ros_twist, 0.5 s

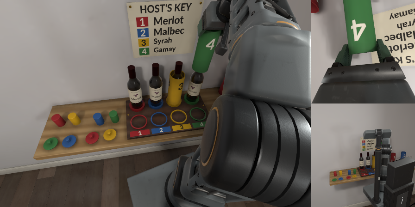R 415 -217 375, 64 -19 -74, 29 96 1, 66. Base. Camera 11 139 592, 59 -23 -77, -36 -93 0

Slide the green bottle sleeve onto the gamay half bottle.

twist: {linear: {x: -0.001, y: 0.000, z: -0.100}, angular: {x: -0.01, y: 0.02, z: 0.00}}
gripper: {position: 0.057}
cmd_vel: {linear: {x: 0.000, y: 0.000}, angular: {z: 0.000}}
